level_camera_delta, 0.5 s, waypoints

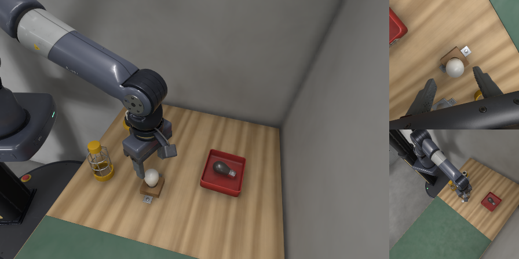R -76 481 339, 0 100 0, -58 0 -82, 66. Camera 604, 5 72 70, 100 -7 0

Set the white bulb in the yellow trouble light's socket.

R497566500500500500497
